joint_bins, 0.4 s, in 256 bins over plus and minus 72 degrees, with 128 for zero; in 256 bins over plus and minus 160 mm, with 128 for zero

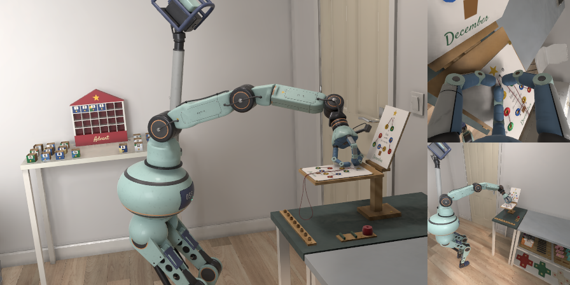R joints 0 57 36 -45 62 140, 754 -157 992, 33 -63 -71, -62 -71 34, 13, tips 0 -14 132, 14 7 132, -12 7 132. Torso joints 248. Base. Camera 901 -1901 1517, -34 91 -24, 94 34 -7

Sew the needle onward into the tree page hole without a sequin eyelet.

126 122 136 127 128 131 26 128 128 128 127 129 128 128 128 128 128 128 128 128
